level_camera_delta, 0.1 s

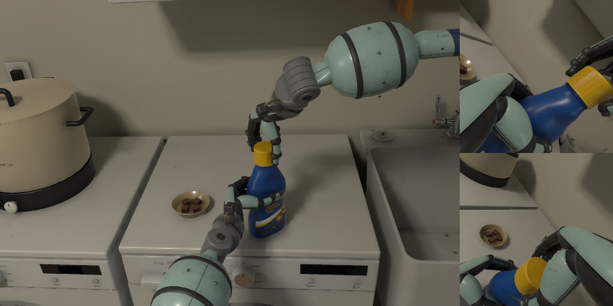R 46 475 801, 1 100 1, -47 -1 88, 56, tips 15 11 124, 24 82 125, 6 82 125, -10 40 66. L 46 570 802, 85 7 52, 52 0 -85, 49, tips 15 -14 125, 21 -77 125, 4 -77 125, -12 -77 121. Camera 687, -3 51 86, 100 7 0

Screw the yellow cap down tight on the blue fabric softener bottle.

R501500502499460500499t500500500i500500500m501501500r500500500 L500501500500500500485t501464491i499520496m500511498r500505499
